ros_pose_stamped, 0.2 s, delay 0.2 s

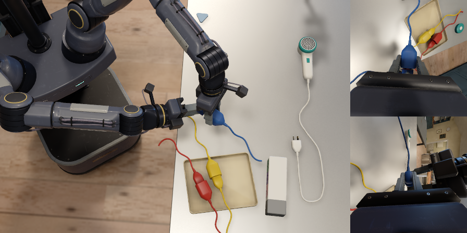R 565 344 176, 17 92 -37, 14 35 93, 19. L 600 365 170, 26 -10 -96, 51 -83 22, 39. Camera 997 73 1401, -34 15 -93, 49 87 -4
right_pose: {position: {x: 0.5646, y: 0.3441, z: 0.1758}, orientation: {x: 0.105, y: 0.820, z: 0.562, w: 0.030}}
right_gripper: {position: 0.0187}
left_pose: {position: {x: 0.5998, y: 0.3652, z: 0.1698}, orientation: {x: 0.950, y: 0.279, z: 0.110, w: 0.084}}
left_gripper: {position: 0.0393}

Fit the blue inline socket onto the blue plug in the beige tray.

right_pose: {position: {x: 0.5720, y: 0.3453, z: 0.1736}, orientation: {x: 0.106, y: 0.818, z: 0.564, w: 0.035}}
right_gripper: {position: 0.0000}
left_pose: {position: {x: 0.5978, y: 0.3638, z: 0.1707}, orientation: {x: 0.951, y: 0.278, z: 0.107, w: 0.086}}
left_gripper: {position: 0.0007}
